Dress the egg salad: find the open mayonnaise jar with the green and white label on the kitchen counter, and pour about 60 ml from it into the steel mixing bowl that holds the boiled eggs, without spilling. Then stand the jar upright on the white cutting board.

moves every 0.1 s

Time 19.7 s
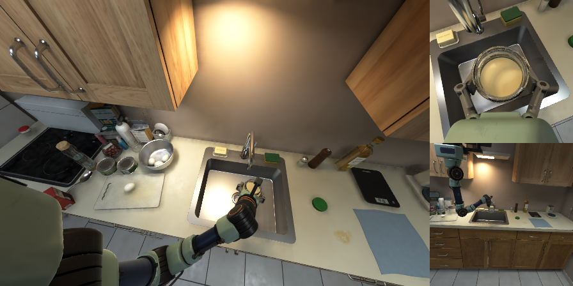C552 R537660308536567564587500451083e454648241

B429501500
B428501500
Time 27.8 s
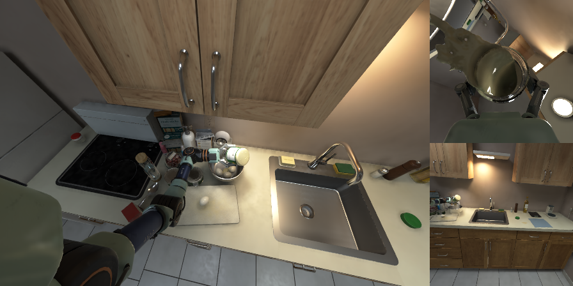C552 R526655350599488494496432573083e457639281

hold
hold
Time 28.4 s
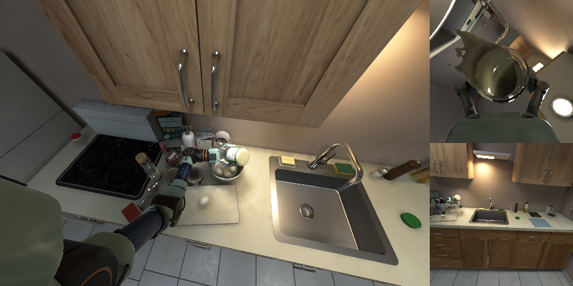C552 R526655349599488494496432573083e457639281

hold
hold
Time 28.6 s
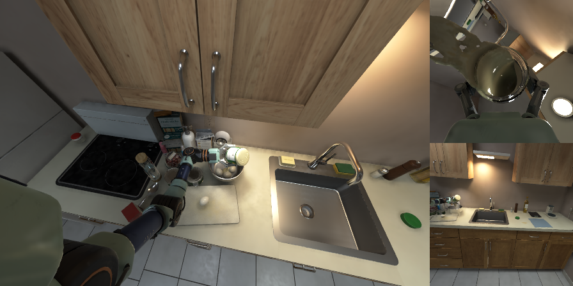C552 R526655349599488494496432573083e457639281

hold
hold
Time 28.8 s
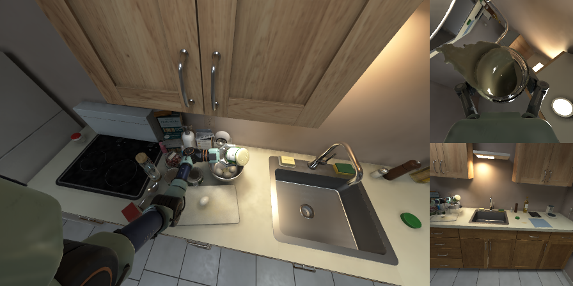C552 R526655349599488494496432573083e457639281

hold
hold
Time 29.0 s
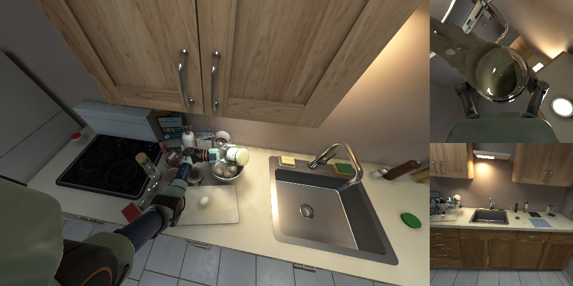C552 R526655349599488494496432573083e457639281

hold
hold
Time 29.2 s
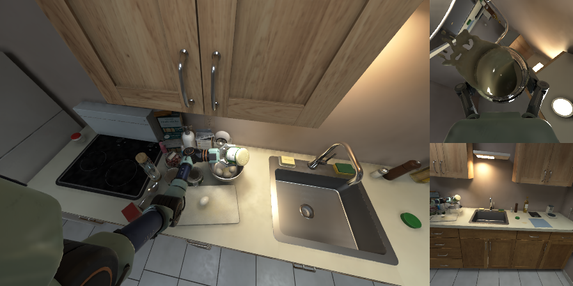C552 R526655349599488494496432573083e457639281

hold
hold
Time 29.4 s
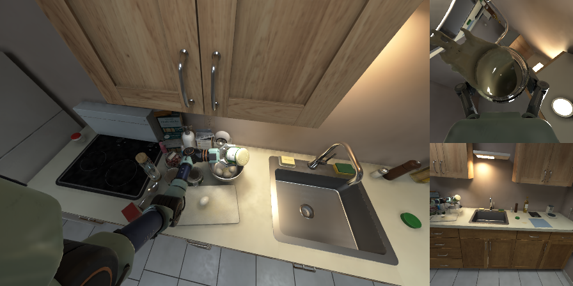C552 R526655349599488494496432573083e457639281

hold
hold
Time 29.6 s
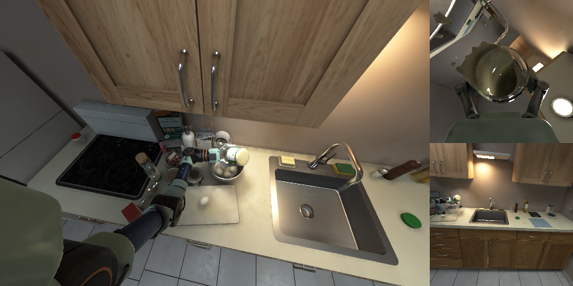C552 R526655349599488494496432573083e457639281

R501502499502500502500
R503506498505500505500
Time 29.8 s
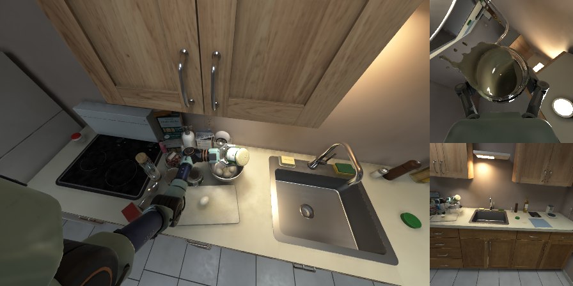C552 R526655349599489493497431572083e457639281

R505509496508500509500
R506510495511500511500
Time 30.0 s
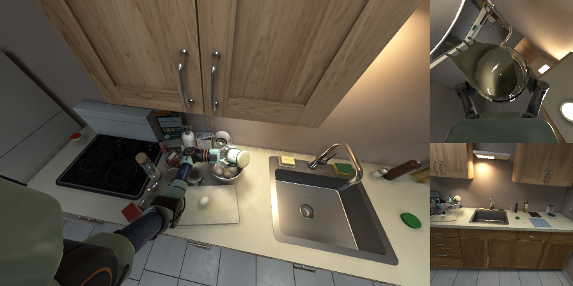C552 R527658349600496493502427568083e457639280

R506510494512501512500
R506508495512501512500
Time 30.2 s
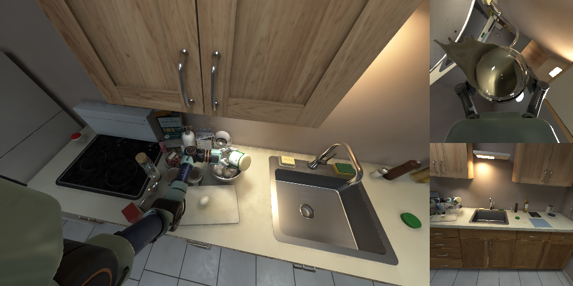C552 R528660347600506493509421561083e457640278

R505506496511500512500
R504506496511500512500
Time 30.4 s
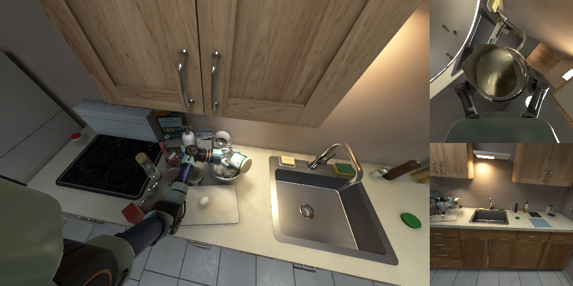C552 R529662346598517493518417553083e458641276

R504506496512500512500
R504506496512500512500
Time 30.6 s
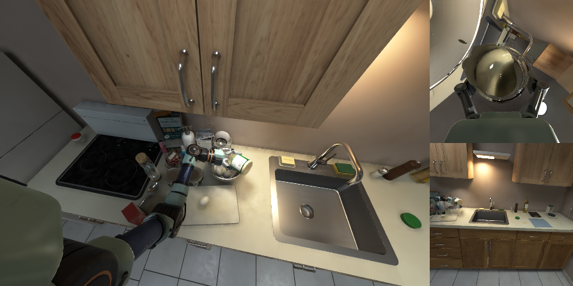C552 R530664345596527495526415545083e458642273

R504504497512500512500
R504503497512500512500
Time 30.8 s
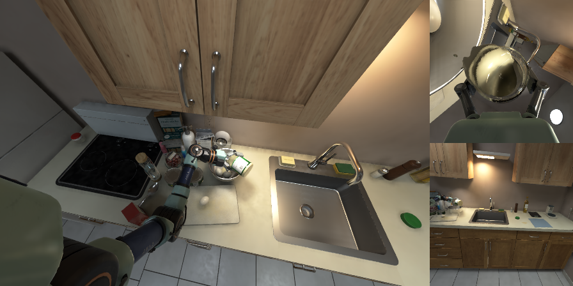C552 R531665345593536498534414537083e459643271

R502502497512500511500
R502500498512500512500
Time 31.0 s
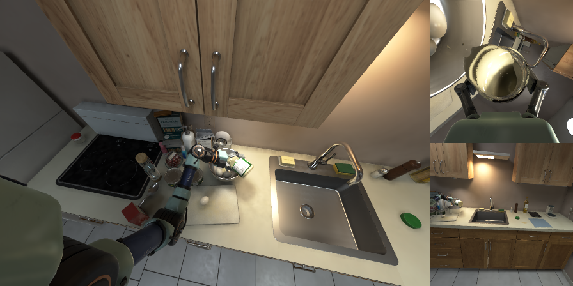C552 R532666344589545502542414529083e459644269

R502498499512500512500
R502495500512501512500
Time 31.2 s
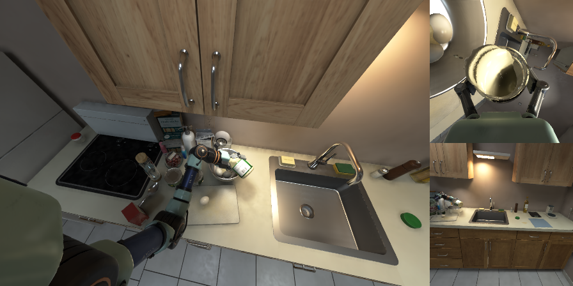C552 R532666344584553507551416520083e460644267

R501492499511500512500
R500490500511500511500
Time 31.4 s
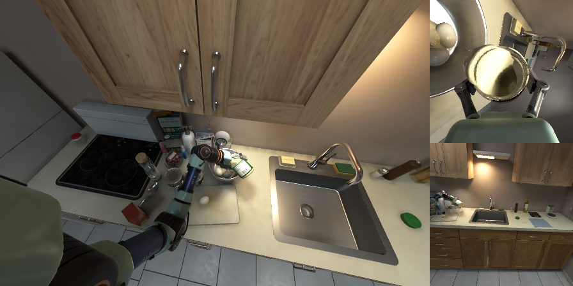C552 R532664343579560512559420513083e460645266

R500491500509500509500
R500493501506500506500
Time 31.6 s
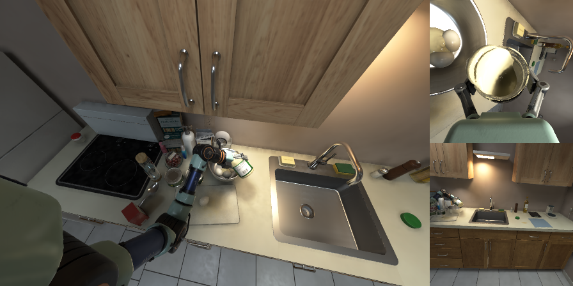C552 R532663343574565517565424507083e461645265

R500495500503500503500
hold
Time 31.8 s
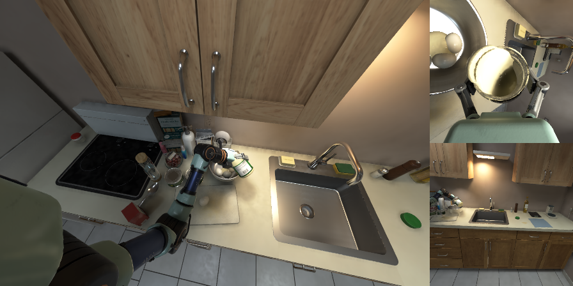C552 R532662343572567519567426505083e462645265

hold
hold
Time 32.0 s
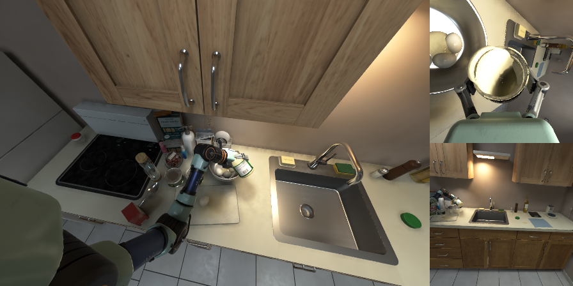C552 R532662343572567519567426505083e462645265

hold
hold
